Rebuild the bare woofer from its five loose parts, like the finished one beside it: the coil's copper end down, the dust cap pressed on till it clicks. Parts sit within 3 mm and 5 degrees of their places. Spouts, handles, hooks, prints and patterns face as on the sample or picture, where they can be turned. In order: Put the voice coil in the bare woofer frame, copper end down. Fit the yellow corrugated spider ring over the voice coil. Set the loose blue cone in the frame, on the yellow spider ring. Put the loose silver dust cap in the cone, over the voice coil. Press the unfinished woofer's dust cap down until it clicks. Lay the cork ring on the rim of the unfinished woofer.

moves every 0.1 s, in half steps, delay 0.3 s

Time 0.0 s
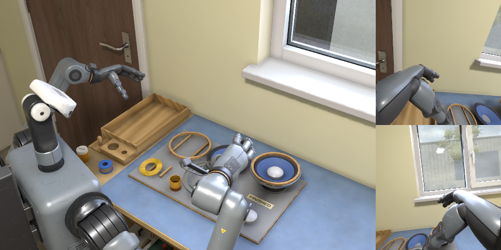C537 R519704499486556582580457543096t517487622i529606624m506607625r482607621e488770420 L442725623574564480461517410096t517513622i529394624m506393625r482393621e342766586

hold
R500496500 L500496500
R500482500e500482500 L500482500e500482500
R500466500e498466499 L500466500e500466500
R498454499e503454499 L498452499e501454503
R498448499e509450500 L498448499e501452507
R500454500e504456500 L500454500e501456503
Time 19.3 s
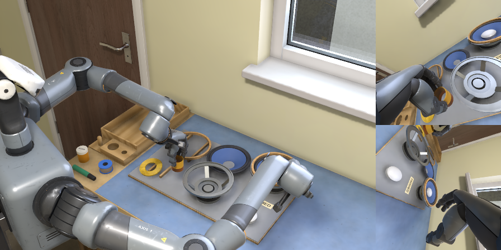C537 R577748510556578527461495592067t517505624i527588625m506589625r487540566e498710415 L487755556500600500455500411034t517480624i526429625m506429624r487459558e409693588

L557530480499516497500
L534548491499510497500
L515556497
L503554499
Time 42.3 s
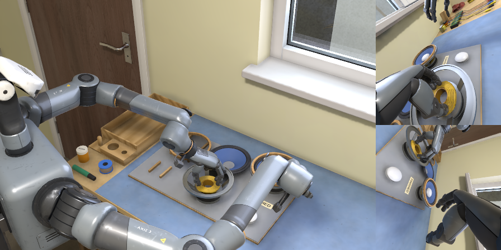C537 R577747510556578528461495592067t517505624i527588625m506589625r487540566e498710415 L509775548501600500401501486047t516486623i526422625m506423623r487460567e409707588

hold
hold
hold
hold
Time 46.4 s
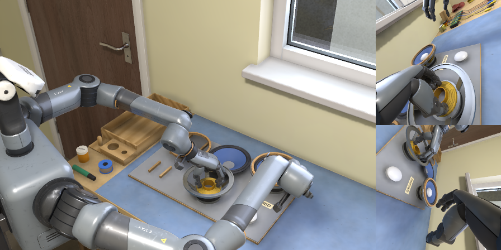C537 R577748510556578527461495592067t517505624i527588625m506589625r487540566e498710415 L509777548502600500401502486046t517485624i526422625m506422625r487460567e409707587

L497472501m500499500
L497478501m500501500
hold
L500498500
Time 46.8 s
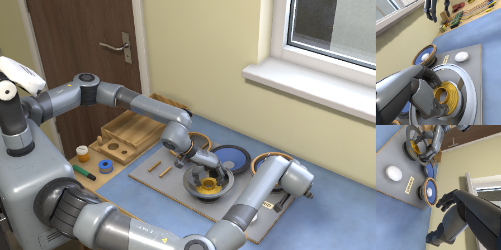C537 R578748510556579527461495592067t517505624i527588625m506589625r487540566e498710415 L509773549502600500401502486052t517487623i527420625m506418625r487460567e408705588

Lm500501500
hold
L498494499
L499480502
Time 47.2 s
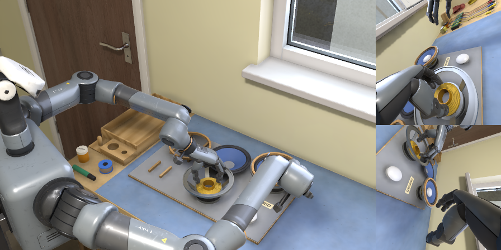C537 R578748510556579527461495592067t517505624i527588625m506589625r487540566e498710415 L509772549502600500401502486052t517488623i527420625m506419625r487460567e408705589

L500466504498494499500t500495500i500504500m500504500
L498462508492482498500t500490500i499510500m500510500
L498468513487474498500t500488500i499512500m500512500
L499480515487470500500t500489500i499512500m500512500
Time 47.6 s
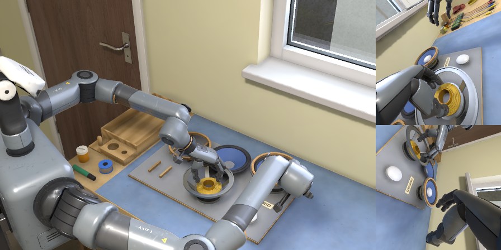C537 R577748510556578527461495592067t517505624i527588625m506589625r487540566e498710415 L509769549502600500401502485051t517487623i527420625m506419625r487460567e407703589

L499492515487468500500t500490500i499506500m500505500
L499496515486466497500t500498500i500505500m500505500
L499500515486466497500t500497500m500503500
L499500515485468499500t500501500m500501500
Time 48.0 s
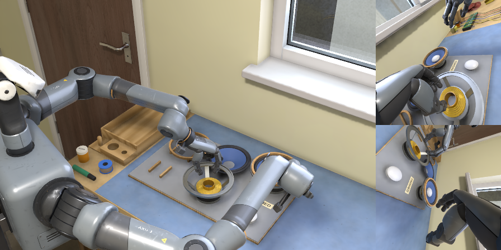C537 R577748510556578527461495592067t517505624i527588625m506589625r487540566e498710415 L508763552504599490407500463024t517474624i525434625m506433625r487460567e406701590

L497502514485468499500t501492498i500505498m500504498r500500499
L496502516485466499500t500498500i500500499m500501500r500500501
L499500515486466497500t500494499i500503499m500503499r500500499
L499500515486468497500t500491497i500504499m500505498r500500497
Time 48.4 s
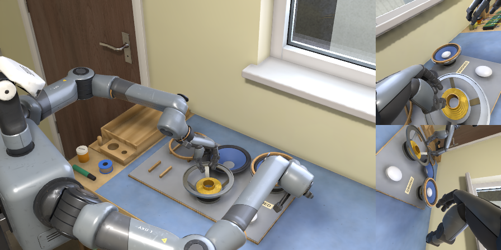C537 R577748510556578527461495592067t517505624i527588625m506589625r487540566e498710415 L508763555510598480419496441018t517471623i525437625m506436624r487460566e405702591

L497500514485468499500t499502501i500498501m500499501r500500501
L496500516485466499500m500498501r500500501
L497500514485466499500t500506502
L497502514487468500500
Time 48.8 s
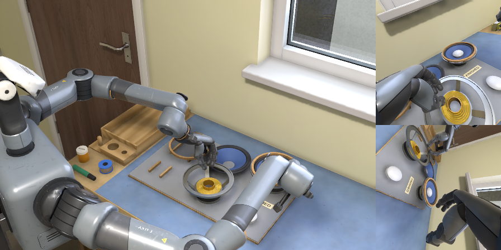C537 R577748510556578527461495592067t517505624i527588625m506589625r487540566e498710415 L508763557517595473434491425007t517464622i525441623m506440623r487460565e404704591

L498502513487468498500
L497500514486468497500
L497500514485466499500
L497500514485466499500
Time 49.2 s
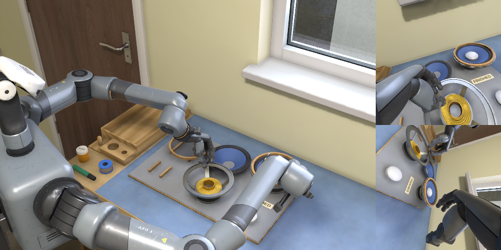C537 R577748510556578527461495592067t517505624i527588625m506589625r487540566e498710415 L508763561526591468458481411016t517469624i525436625m506437624r487460567e403705591

L497502514485468499500
L497502514486468497500
L498500513486466497500
L498500513485466499500
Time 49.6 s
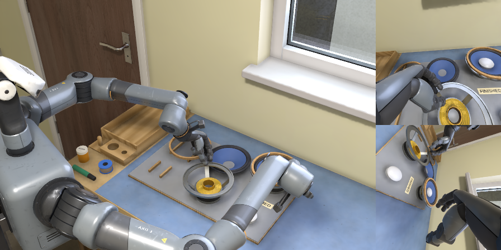C537 R577748510556578527461495592067t517505624i527588625m506589625r487540566e498710415 L507763564536586465480470406016t517469623i525436625m506437624r487460567e403707591

L495500513485468499500
L495500513485468499500
L497500514485468499500
L498502513486468497500
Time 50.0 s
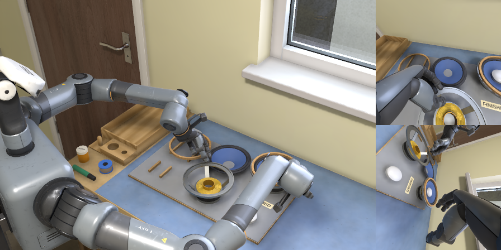C537 R577748510556578527461495592067t517505624i527588625m506589625r487540566e498710415 L507763566545582466501461408016t517469623i525436625m506437624r487460567e403708591

L498502513487466498500
L497500510485466499500e502512496
L497500510485468499500e500518496
L497504514485468499500e499514497
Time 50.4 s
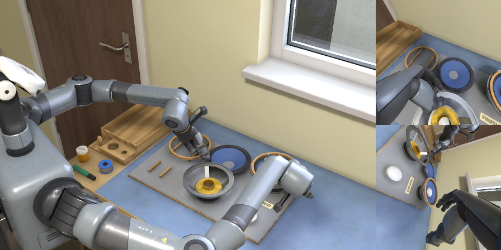C537 R577748510556578527461495592067t517505624i527588625m506589625r487540566e498710415 L507763570555578469522451416016t517469623i525436625m506437624r487460567e403710591

L497504514486466497500
L498504513486466497500
L498504513485468499500
L498506513485468499500
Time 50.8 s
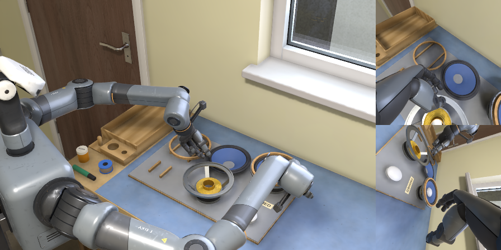C537 R577748510556579527461495592067t517505624i527588625m506589625r487540566e498710415 L507764573564573476543441432016t517469623i525436625m506437624r487460567e403713590

L497508514486466497500
L499508515486466497500
L497510514485468499500
L497512514485468499500
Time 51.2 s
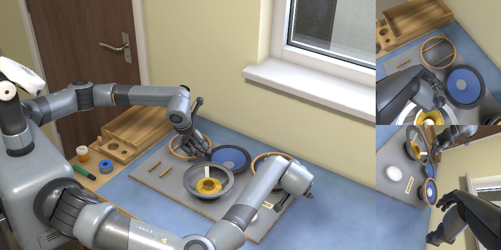C537 R577748510556578527461495592067t517505624i527588625m506589625r487540566e498710415 L506765576570570485557433452016t517469623i525436625m506437624r487460567e403715590

L499512515485468499500
L499514515486468497500
L499514515486466497500
L499514515485466499500
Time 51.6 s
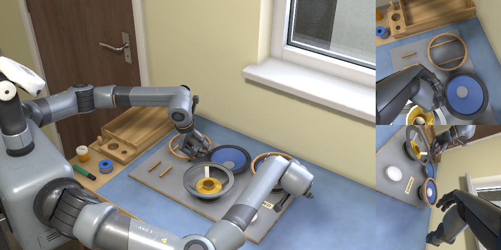C537 R577748510556578527461495592067t517505624i527588625m506589625r487540566e498710415 L506767579573568494565429473016t517469623i525436625m506437624r487460567e403717589

L500514513485470499500
L499514511489476499500
L500508509494484499500
L500504504496492498500
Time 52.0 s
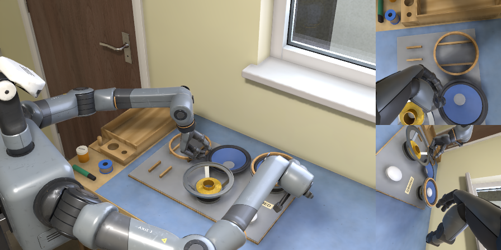C537 R577748510556578527461495592067t517505624i527588625m506589625r487540566e498710415 L506770583574567505567426498016t517469623i525436625m506437624r487460567e403720588

hold
hold
L498512499
L498528499
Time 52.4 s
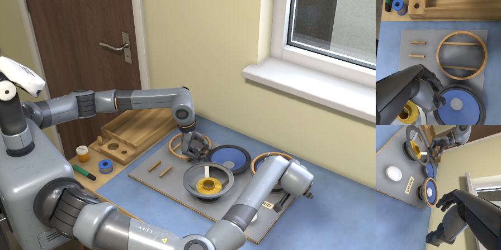C537 R577748510556578527461495592067t517505624i527588625m506589625r487540566e498710415 L506772585574567509566426509016t517469623i525436625m506437624r487460567e403721587

L500544500
L504548502
L511534501
L521516502
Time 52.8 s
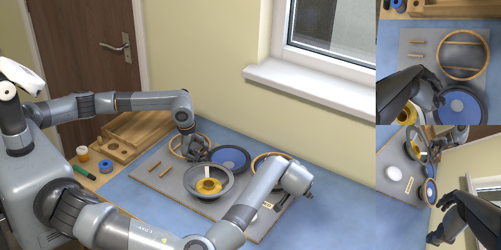C537 R577748510556578527461495592067t517505624i527588625m506589625r487540566e498710415 L506776584574567509566426508016t517469623i525436625m506437624r487460567e403723587

L523506503
L519500503
L511498501
hold
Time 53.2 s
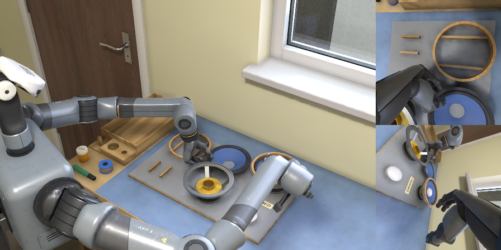C537 R577748510556578527461495592067t517505624i527588625m506589625r487540566e498710415 L510783585574567509566426508016t517469623i525436625m506437624r487460567e407724584

hold
hold
Lt500495500i500505500m500505500
hold
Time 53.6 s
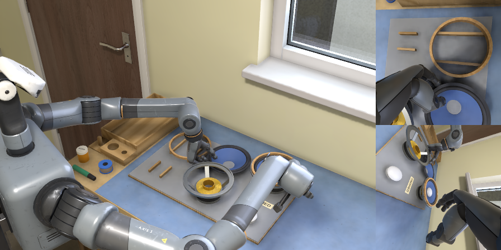C537 R577748510556578527461495592067t517505624i527588625m506589625r487540566e498710415 L511782585574567509566426508016t517469623i525436625m506437624r487460567e408724583

Li500505500m500505500
Lt500496500i499505500m500505500
Lt500496500i500505500m500505500
Lt500496500i499506500m500505500
Li499505500m500505500
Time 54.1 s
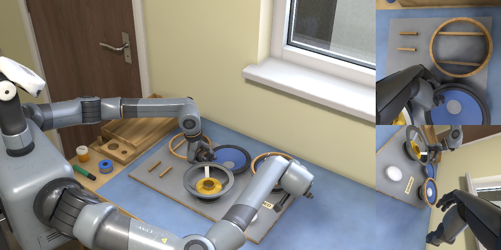C537 R577748510556578527461495592067t517505624i527588625m506589625r487540566e498710415 L511782585574567509566426508007t517465623i525441625m506442624r487460567e408724583

Lt500496499i500502499m500501499r500500499
Lt500494498r500500497
Lt501492498i500502499m500502499
L500494500t501492498i500504499r500500497
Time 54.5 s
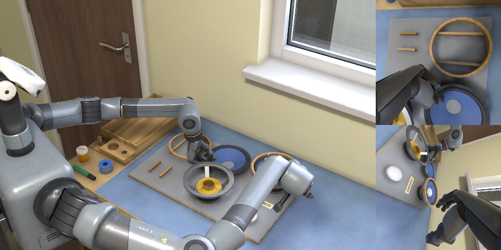C537 R577748510556578527461495592067t517505624i527588625m506589625r487540566e498710415 L511782585574567509566426508001t517464624i524446626m506447625r487460567e408724583

L499484502m500504499r500500497
L503468504
L505450507
L505428507r500499498
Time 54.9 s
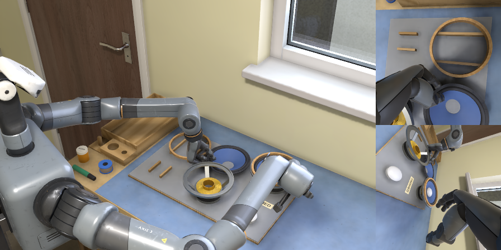C537 R577748510556579527461495592067t517505624i527588625m506589625r487540566e498710415 L511782585574567509566426508000t517462624i524446625m506447625r487460563e408723583

L503408504502502501500e504466509
L500402500e503466508
L499408497
L492430485499506502500
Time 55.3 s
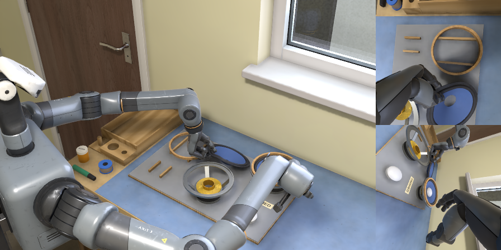C537 R578748510556579527461495592067t517505624i527588625m506589625r487540566e498710415 L512769587574567509566425508000t517462624i524446625m506447625r487459561e409717585

L482460466499516502500
L473486448501526503500
L466500435501532503500
L465506428500536504500
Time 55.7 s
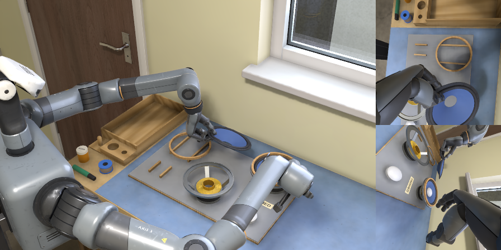C537 R578748510556579527461495592067t517505624i527588625m506589625r487540566e498710415 L510751582574567505567426504000t517462624i524446625m506447625r487459560e408712587

L463508427500536504500
L466508431500534504500
L468508434500532504500
L476506447498526504500
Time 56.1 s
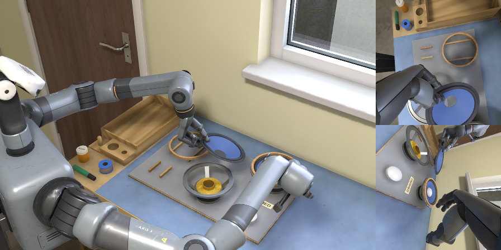C537 R577748510556579527461495592067t517505624i527588625m506589625r487540566e498710415 L504751569571569489568428488000t517462624i524446625m506447625r487459560e404714589

L483504467499518502500
L491502482500510500500
hold
L498500499
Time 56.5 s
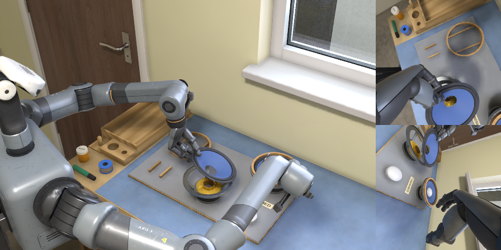C537 R577748510556579527461495592067t517505624i527588625m506589625r487540566e498710415 L497753555565571473565429473000t517462624i524446625m506447625r487459560e403715589

L500500500499500502500
hold
hold
L492508503
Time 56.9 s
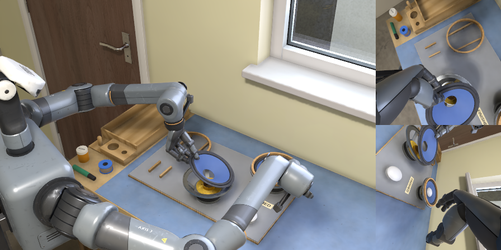C537 R577748510556578527461495592067t517505624i527588625m506589625r487540566e498710415 L497753554565571472565430472000t517462624i524446625m506447625r487459560e403715589

L485518503
L487524504
L491526504
L495528502
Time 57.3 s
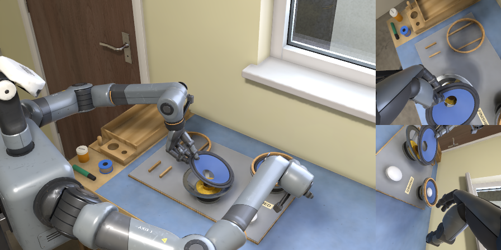C537 R578748510556579527461495592067t517505624i527588625m506589625r487540566e498710415 L495755554564571472565430472000t517462624i524446625m506447625r487459560e402716590

L496528500
L498526499
L500522500
L500520500
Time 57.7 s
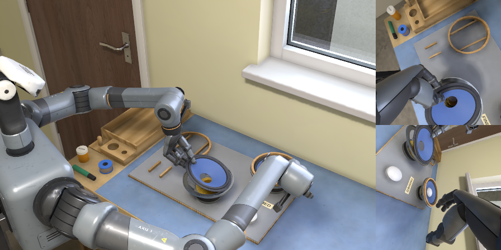C537 R578748510556579527461495592067t517505624i527588625m506589625r487540566e498710415 L494761555564571472565430472000t517462624i524446625m506447625r487459560e400719590

L501516498t501494498i500503499m500501499e500514496
L501508498504500509500t500498500i500501500m500501500
R500500500 L503500499509500518500t500501500i500499500m500499500
L503496499510498523500t500501500i500499500m500499500
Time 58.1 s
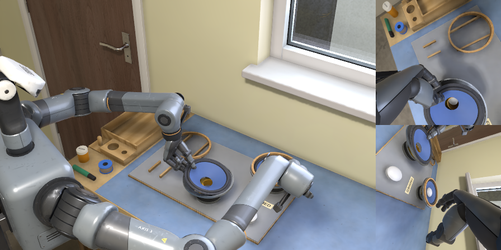C537 R577748510556579527461495592067t517505624i527588625m506589625r487540566e498710415 L494765555564571472565430472000t517462624i524446625m506447624r487459560e399721590

L500498500510498523500t500502500i500498500m500498500
L500498500508500515500t500502500i500497500m500497500
L497498501504500506500t500506500i501493500m500493500r500500501
L492500503t500508499i501491499m500490500r500501504
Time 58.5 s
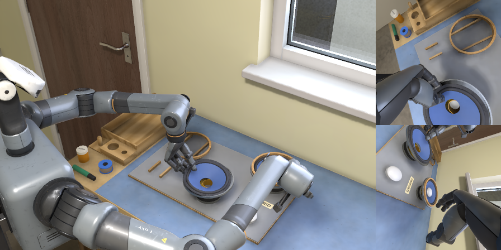C537 R578748510556578527461495592067t517505624i527588625m506589625r487540566e498710415 L494766555553582478576443468002t517464624i524444625m506446625r487459560e407718586

L488500505t500506499r500501505
L486500506i500496500r500501505
L483500507
L483500507r500500502
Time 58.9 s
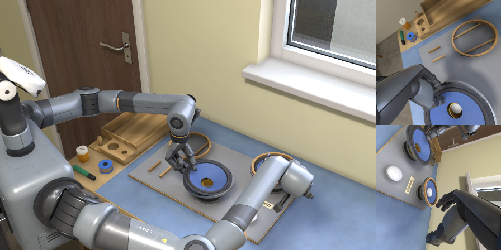C537 R578748510556578527461495592067t517505624i527588625m506589625r487540566e498710415 L493766555550584479577445467015t517470624i525437625m506438625r487459562e408717586

L483500507t500503500i500498500m500497500
L483500507i500497500
L485498508m500497500
L486498506
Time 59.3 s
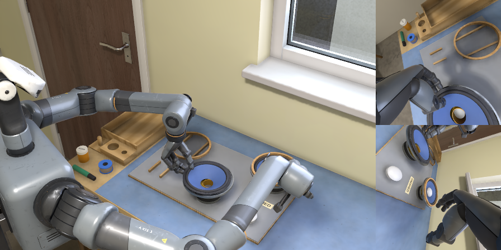C537 R578748510556579527461495592067t517505624i527588625m506589625r487540566e498710415 L489766557551584479577445467021t517472623i525435625m506435625r487460566e404717588

L486498506
L491498504
L497498501
hold
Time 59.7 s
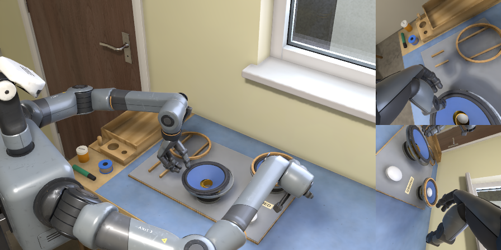C537 R578748510556579527461495592067t517505624i527588625m506589625r487540566e498710415 L485766558550584479577445467026t517474623i525432625m506432625r487460566e401717590

hold
L495502488500496500500
L488504476500492500500
L482508466499490502500
L480512465499490502500
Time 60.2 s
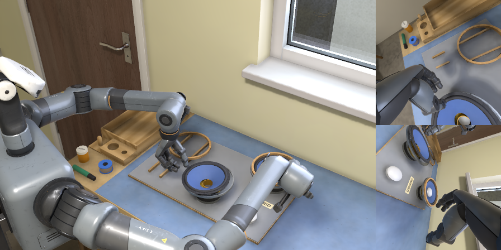C537 R578748510556579527461495592067t517505624i527588625m506589625r487540566e498710415 L485765558551584479577445468026t517474623i525432625m506432625r487460566e401717590

L488518476500492500500
L496520491
L502516496
L507508499
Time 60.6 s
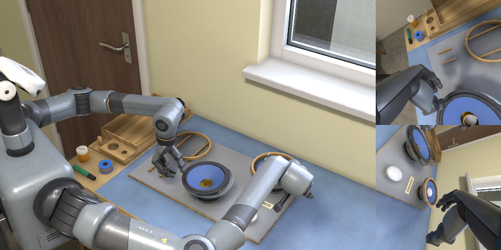C537 R577748510556578527461495592067t517505624i527588625m506589625r487540566e498710415 L482768552551584483580446473026t517474623i525432625m506432625r487460566e401720589

L509502500
L509500500
L509500500
L509498500
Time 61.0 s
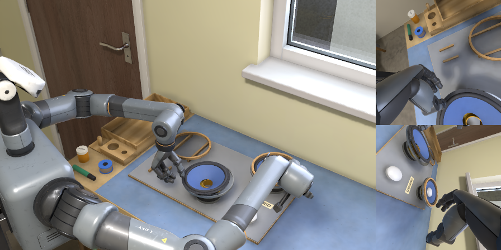C537 R578748510556578527461495592067t517505624i527588625m506589625r487540566e498710415 L483770551552584483580446474026t517474623i525432625m506432625r487460566e402721588

L509494500
L504490500
L500484500
L497482501
